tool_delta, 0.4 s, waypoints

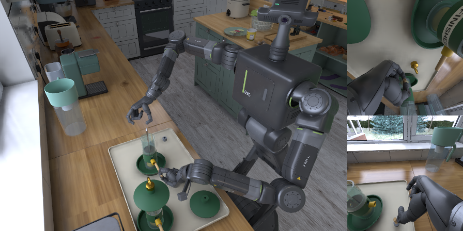R -182 736 868, 1 82 -58, -100 0 -3, 33, tips 16 13 113, 16 78 111, 6 44 74, -10 41 66, -21 39 60. L -84 793 625, -86 9 50, -15 -98 -8, 0, tips 18 -34 106, 19 -55 108, 7 -44 64, -10 -41 58, -21 -41 53. Base. Camera 860, -2 62 78, 100 3 0

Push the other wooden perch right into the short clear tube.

R494452538521500470482t502514493i501490497m500500500r500500500l500500500 L500500500500500500499t500497499i501504498m500500500r501500500l501501501 B500500500
